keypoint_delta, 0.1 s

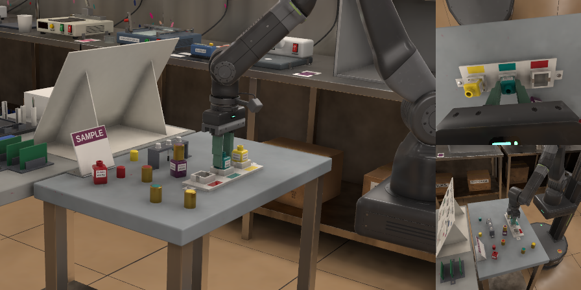R 30 489 1619, 0 100 0, -57 0 -82, 29. Base. Camera 1330, 1 27 96, 100 -4 0

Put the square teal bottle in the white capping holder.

R501514500495500491506499507 B500500500
